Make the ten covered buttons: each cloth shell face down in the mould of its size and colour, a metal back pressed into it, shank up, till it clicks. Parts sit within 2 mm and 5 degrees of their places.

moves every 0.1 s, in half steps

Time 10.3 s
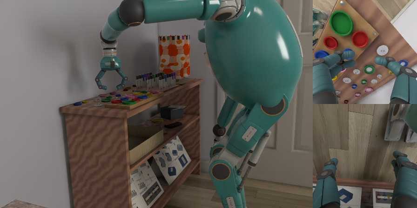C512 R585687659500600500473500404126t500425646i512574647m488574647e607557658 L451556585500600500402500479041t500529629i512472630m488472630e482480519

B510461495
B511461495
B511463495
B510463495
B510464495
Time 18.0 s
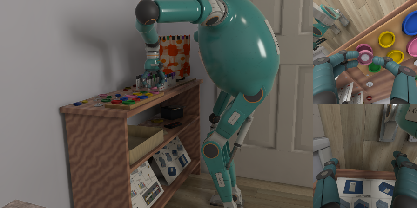C512 R591687722500600500468500405126t500425646i512574647m488574647e613558719 L497563628500600499413499450029t500525630i512480630m488478631e493478559

L504528500
L502518499
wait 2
L500502500t500495498i500504499
Lm500505498
Lm500504499
Lt500499500i500501500m500501500
L500502500t500501500i500499500m500499500
Lt500503500i500498500m500498500
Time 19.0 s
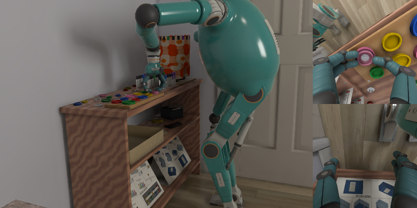C512 R591687722500600500468500405126t500425646i512574647m488574647e613558719 L497568628499600499413499450030t500525629i512479631m488478631e493481560

L500498500t500504500i500496500m500496500
L500488500t500505500i500495500m500494500
L497474504t500503500i500495500
L490456516t500501500
L482444530500498500500
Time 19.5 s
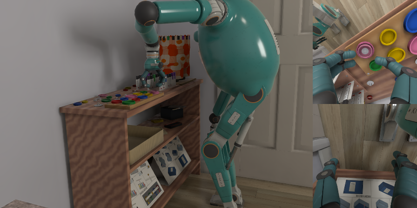C512 R591687722500600500468500405126t500425646i512574647m488574647e613558719 L496560630499600499413499450040t500530629i512473631m488472631e493478560

L470444551500496500500i500499500
L461452572500494500500i500499500e464490561
L459464582500494500500e460496575
L457474587500494500500
L458486589500494500500
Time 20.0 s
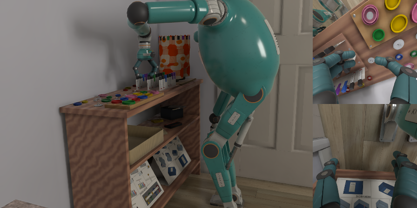C512 R591687722500600500468500405126t500425646i512574647m488574647e613558719 L485550651500600499416499445041t500529629i512472631m488472631e484477576

L459488591501494502500
L463494593501494502500
L463498593501494502500
L465502594503494501500
L468504595503494501500
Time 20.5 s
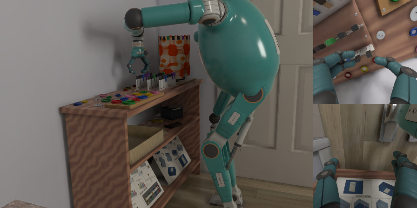C512 R591687722500600500468500405126t500425646i512574647m488574647e613558719 L475549677499600500420500440041t500529629i512472631m488472631e479480601

L471508596501494502500
L473512595501494502500
L475516596501494502500
L479520594501494502500
L483528594502494504500
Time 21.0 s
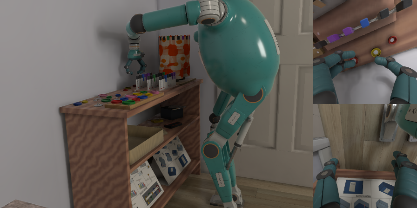C512 R591687722500600500468500405126t500425646i512574647m488574647e613558719 L468553704499600500423499436041t500529629i512472631m488472631e482485629

L486536591502494504500
L492542576501496502500
L497548560503496501500
L500544534
L498532514
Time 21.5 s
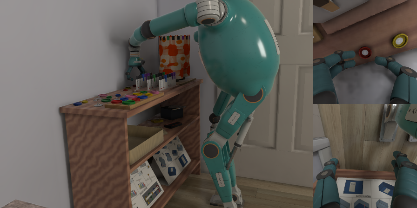C512 R591687722500600500468500405126t500425646i512574647m488574647e613558719 L467565720499600501425499433041t500529629i512472631m488472631e494491651

L497516504
hold
hold
hold
L499518498502500504500
L499534498505500504500
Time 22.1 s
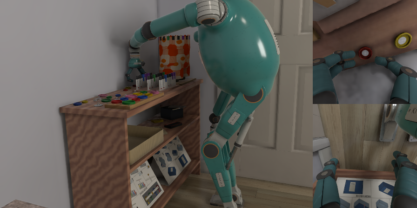C512 R591687722500600500468500405126t500425646i512574647m488574647e613558719 L467567720497600502425499433041t500529629i512472631m488472631e494493651

L499532498504500503500
L497520499
L500510500
hold
hold
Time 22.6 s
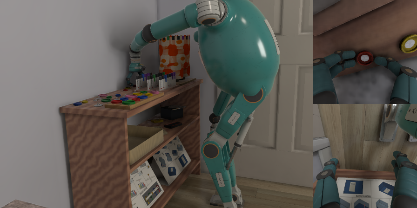C512 R591687722500600500468500405126t500425646i512574647m488574647e613558719 L467572720496600503425499433041t500529629i512472631m488472631e495495651

hold
Lt500495500i500505500m500505500
hold
Lt500495500i500505500m500505500
Li500505500m500505500
Lt500498500i500505500m500505500
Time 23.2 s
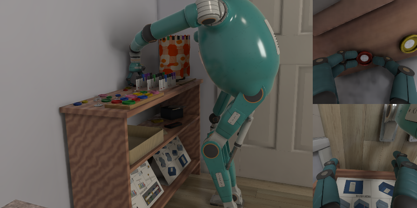C512 R591687722500600500468500405126t500425646i512574647m488574647e613558719 L467572720496600503425499433030t500525629i512478631m488477631e495495651

Lt500502500i500501500m500501500
Lt500500499i500501499m500502499
Lt500497498i500502498m500503498
L499498498t500498499i500501499m500502499
L500488496t500495499i500504499m500505499
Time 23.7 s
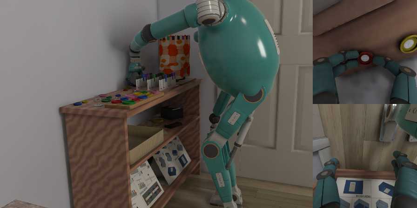C512 R591687722500600500468500405126t500425646i512574647m488574647e613558719 L467572720496600503425499433030t500525629i512479630m488478631e495495650

L496476484m500505498
L492466466t500494498i500505499m500506498
L484464443500502500500
L478464419499504498500t500493497
L478468405499504498500
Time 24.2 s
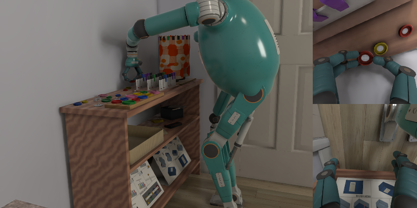C512 R591687722500600500468500405126t500425646i512574647m488574647e613558719 L463563705496600503424499435030t500525630i512480631m488478631e485490635

L478474401499504498500
L477480399497504499500e477476404
L477484399497504499500e484476407
L479488398499504498500e492480405
L482492395498506496500
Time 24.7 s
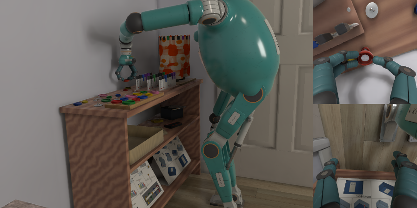C512 R591687722500600500468500405126t500425646i512574647m488574647e613558719 L457558676497600502422499438030t500525630i512480631m488478631e479485608

L483488396
L484494396497504499500
L484494396497504499500
L487496396499504498500
L489498395499506498500
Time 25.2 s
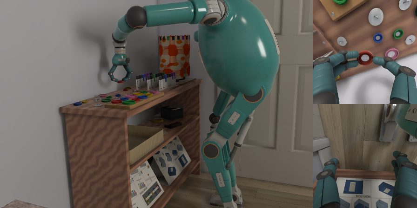C512 R591687722500600500468500405126t500425646i512574647m488574647e612557719 L453556647498600501419499441030t500525630i512480631m488478631e482480583

L491500395
L491500395497504499500
L493500395497504499500
L498502395497504499500e537474436
L500504394499504498500
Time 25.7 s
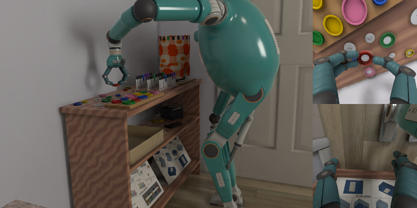C512 R591687722500600500468500405126t500425646i512574647m488574647e612557719 L451556618499600500417499445030t500525630i512480631m488478631e491475562

L501506394499504498500
L505506396500504500500
L509508394498504501500
L514508396497506499500
L517510401
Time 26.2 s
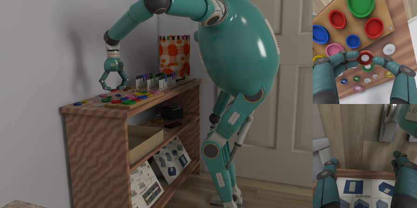C512 R591687722500600500468500405126t500425646i512574647m488574647e612557719 L453558589499600499414499449029t500525630i512480631m488478631e504469547

L518512412500504500500
L519514432
L516514453
L510510477499500498500
L504504491
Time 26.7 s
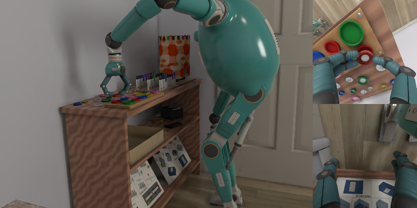C512 R591687722500600500468500405126t500425646i512574647m488574647e612557719 L457561576500600499413499450029t500525630i512480631m488478631e511465541

hold
hold
hold
L497518504
L496532506
L498530505
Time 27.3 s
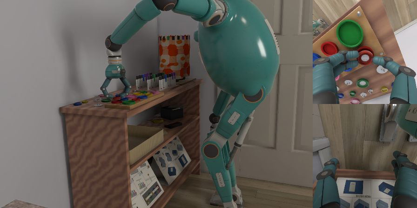C512 R591687722500600500468500405126t500425646i512574647m488574647e612557719 L457565576500600499413500450029t500525630i512480631m488478631e510467542

L499518503
hold
L500504500
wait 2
Lt500497499i500503499m500503500
Lt500500501i500501500m500501500
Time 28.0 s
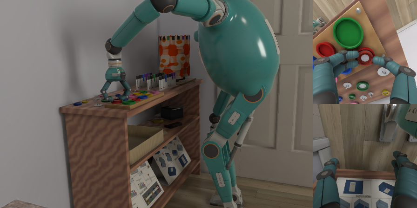C512 R591687722500600500468500405126t500425646i512574647m488574647e612557719 L457567576500600499413499450030t500525630i512479631m488478631e509468542

Lt500502500i500498500m500498500
L498500501t500503500i500497500m500497500
L496488502t500505500i500495500m500495500
L491478505t500504500i500493500m500494500
L474472516t500502500i500495500m500496500
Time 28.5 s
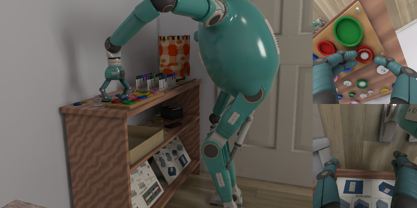C512 R591687722500600500468500405126t500425646i512574647m488574647e612557719 L456565577500600499413499450038t500530630i512475631m488474631e509468543

L456472527e474504520
L437480539t500499500e459516534
L426490545e450528546
L422498549
L420504550
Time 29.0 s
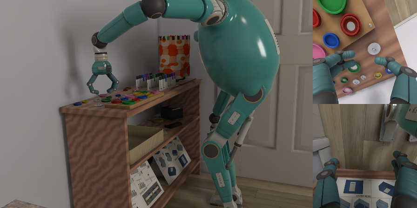C512 R591687722500600500468500405126t500425646i512574647m488574647e612557719 L439561587500600499413500450040t500529630i512472631m488472631e498473553

L420508550
L423508547
L430510543499502503500
L440512536
L456514525
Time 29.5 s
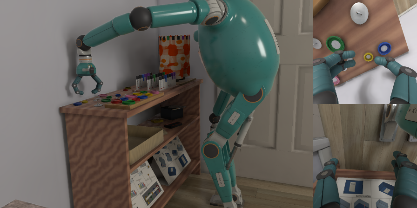C512 R591687722500600500468500405126t500425646i512574647m488574647e612557719 L419563600500600499413500451040t500529630i512472631m488472631e486483574

L473516514
L487508505
L496502502
L500500500500500500500
hold
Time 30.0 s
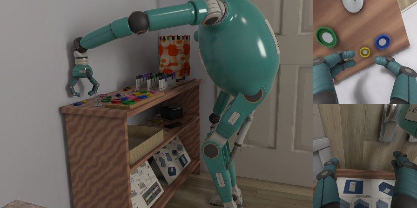C512 R591687722500600500468500405126t500425646i512574647m488574647e612557719 L416565602500600499413499451040t500529630i512472631m488472631e484486580

hold
L500520500t500495500i500505500m500505500
L502536499500498500500t500498499i500502499m500502499
L502536499t500497500i500503500m500503500
L501522497t500499499i500501499m500501499
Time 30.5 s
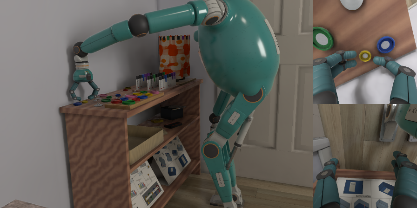C512 R591687722500600500468500405126t500425646i512574647m488574647e612557719 L416571601500600499413499450035t500526629i512475631m488475631e484489582

L500512500t500497499i500503499m500503499
Lt500501500i500501500m500501500
L500500500t500499500i500502500m500502500
Li500500501m500500501
Li500501500m500501500
Lt500493500i500505500m500505500
Lt500490500
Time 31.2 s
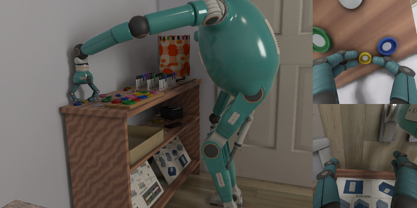C512 R591687722500600500468500405126t500425646i512574647m488574647e612557719 L416572601500600499413499450029t500524629i512478630m488478631e484490582

Lt500496500i500505500m500505500
Lt500498500i500505500m500505500
Lt500503500i500501500m500501500
Lt500500499i500501499m500501499
Lt500497497i500501498m500502498
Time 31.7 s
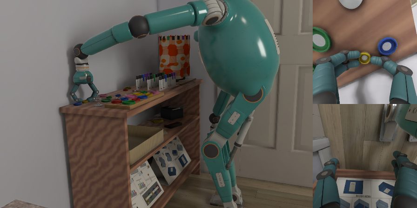C512 R591687722500600500468500405126t500425646i512574647m488574647e612557719 L416572601500600499413499450022t500520629i512482631m488481631e484490582

L500500500i500503498m500503498
L503492501t500496499m500504499
L505482502t500498500i500503500
L522470504
L545464508
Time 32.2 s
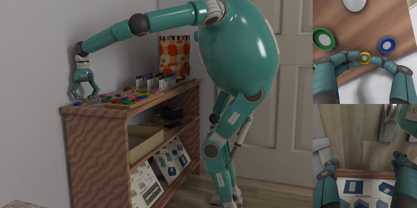C512 R591687722500600500468500405126t500425646i512574647m488574647e612557719 L418569602500600499413499450020t500520629i512483630m488482631e485487578

L571466511t500496499i500503499
L591476516t500496498m500504498
L601482518t500495498i500504498
L602486519m500505498e532462448
L604492518
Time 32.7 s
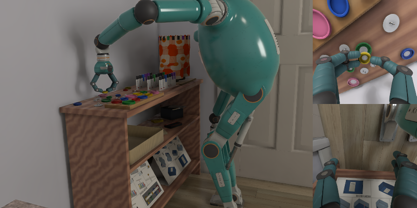C512 R591687722500600500468500405126t500425646i512574647m488574647e612557719 L442562606499600499413498450020t500520630i512483631m488482631e493476559

L605492520
L605494520
L602496519
L601498518
L601498518
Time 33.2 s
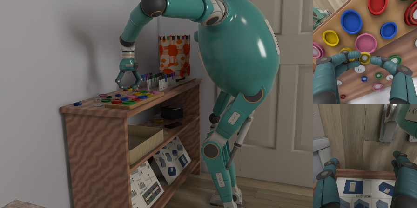C512 R591687722500600500468500405126t500425646i512574647m488574647e613558719 L471560611499600499413499450020t500520630i512483631m488482631e500471550

L594502517
L580504515
L557508511
L535510507e498502501
L517508502e498500501
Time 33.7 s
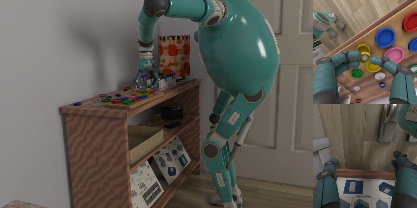C512 R591687722500600500468500405126t500425646i512574647m488574647e612557719 L490562614499600499413499450020t500520630i512483631m488482631e502471549

Le498496501
hold
hold
L499514498
L500528496
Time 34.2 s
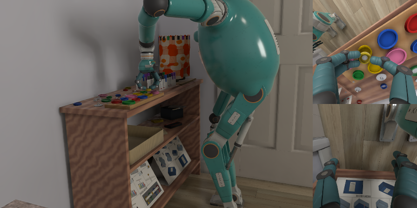C512 R591687722500600500468500405126t500425646i512574647m488574647e613558719 L490563614500600499413499450020t500520630i512483631m488482631e502471549

L501528497
L500518500
hold
hold
hold
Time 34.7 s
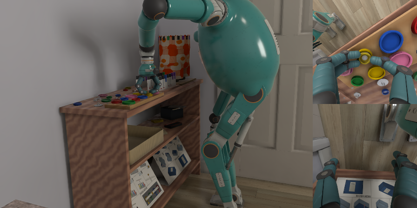C512 R591687722500600500468500405126t500425646i512574647m488574647e613558719 L490567613500600499413499450020t500520630i512483631m488482631e501474549

L500502500t500497499i500502499m500502499
Lt500501500i500501500m500501500
Lt500502500i500498500m500498500
L498498501t500503500i500497500m500497500
L493488504t500504500i500495500m500495500
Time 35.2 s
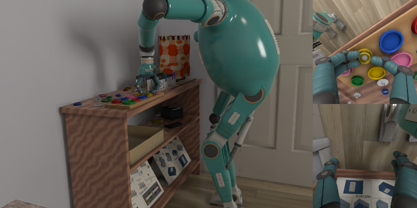C512 R591687722500600500468500405126t500425646i512574647m488574647e613558719 L490567614500600499413499450024t500522630i512481631m488480631e501474549

L483480506t500508500i500491500m500492500
L464478517501496502500i500492500m500492500
L443478529501494502500
L429482546502492499500i500497500
L423488560502490499500
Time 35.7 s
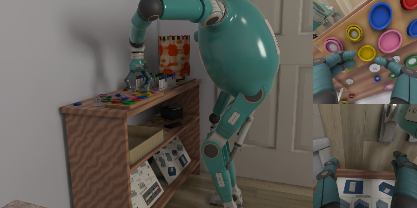C512 R591687722500600500468500405126t500425646i512574647m488574647e613558719 L476562622500600500416500446040t500529629i512473631m488472631e497474554

L424492571501488502500e452520565
L429494577501490502500
L437498579501490502500
L445500585501488502500
L452500590501488502500
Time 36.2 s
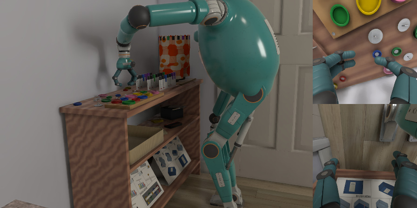C512 R591687722500600500468500405126t500425646i512574647m488574647e613558719 L458561644499600501422500437040t500529630i512472631m488472631e485481574

L459502595501490502500
L468504600501490502500
L475504600501490502500
L484504600501490502500
L494506602501492502500
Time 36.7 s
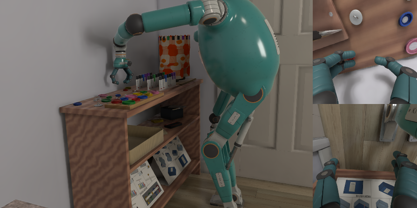C512 R591687722500600500468500405126t500425646i512574647m488574647e613558719 L452562671498600501429499430040t500529630i512472631m488472631e479487601

L503506602501492502500e501506598
L511506600501494502500
L517506590501494502500
L522510577
L516512553502498499500
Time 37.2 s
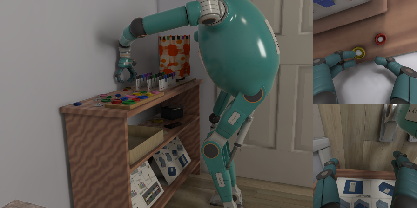C512 R591687722500600500468500405126t500425646i512574647m488574647e613557719 L456564696498600501432499426040t500529630i512472631m488472631e482489626

L512512532
L507506514
hold
hold
hold
L500520500498500501500
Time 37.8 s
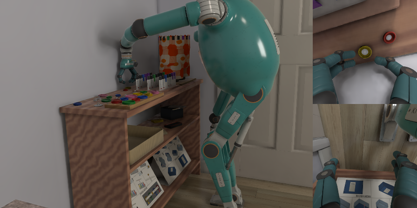C512 R591687722500600500468500405126t500425646i512574647m488574647e613557719 L457565699498600502433500426040t500529630i512472631m488472631e483490630

L502538499
L502536499
L500522500
L501512502
L500504500
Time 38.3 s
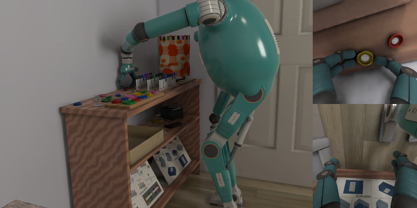C512 R591687722500600500468500405126t500425646i512574647m488574647e613557719 L457573699498600501432499426040t500529630i512472631m488472631e485494632

hold
hold
Lt500494500i500504500m500505500
Lt500493500i500505500
Li500505500m500505500
Li500505500m500505500
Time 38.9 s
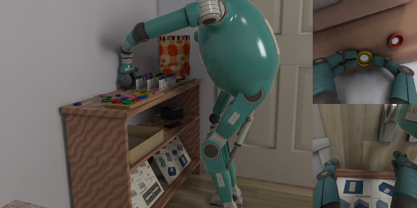C512 R591687722500600500468500405126t500425646i512574647m488574647e613557719 L457572698498600501433499426031t500524630i512476631m488476631e485494631

Lt500503500i500505500m500501500
Lt500501499i500501499m500502499
Lt500499498i500502498m500503498
Lt500497498i500500499
Lt500497499i500501500
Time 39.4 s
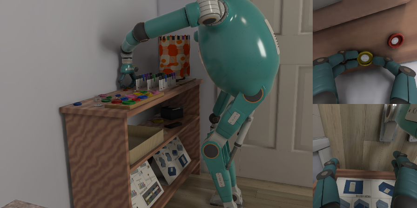C512 R591687722500600500468500405126t500425646i512574647m488574647e613557719 L457572698498600501433499426030t500525629i512478630m488478630e485494631

L500492500m500503499
L502482499t500497499i500502499
L501462493t500496499m500504499
L502446483i500503499
L507434461
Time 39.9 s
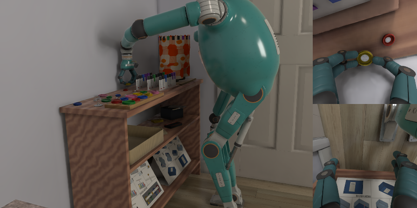C512 R591687722500600500468500405126t500425646i512574647m488574647e613557719 L457565697498600501433499426030t500525629i512478630m488477631e483490627

L514436439500502500500
L518444421499504498500t500495498m500505498
L520458413i500504499
L522470408499504498500
L523478405
